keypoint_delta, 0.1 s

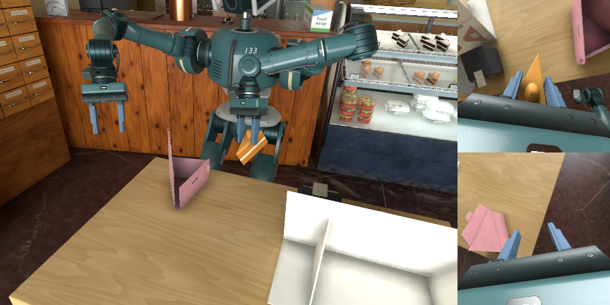R -312 389 762, 11 88 -46, -98 2 -20, 56. L 71 434 807, 1 92 -39, -66 30 69, 44. Base. Camera 602, 2 51 86, 100 -4 0

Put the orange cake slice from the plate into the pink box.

R550519504498505509499503504 L441510547483482454500490487 B500500500
